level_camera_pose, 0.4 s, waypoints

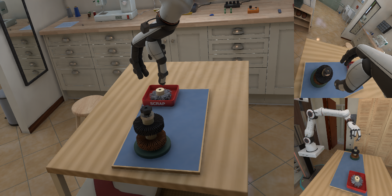R -43 399 845, 0 100 0, -65 0 76, 70, tips 21 21 176, 34 112 178, 9 113 178, -14 57 94, -30 55 84. Camera 1558, -7 49 87, 99 14 0
R489600461500600500435500576070t500500500i500500500m500500500r500500500l500500500

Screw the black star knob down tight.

done
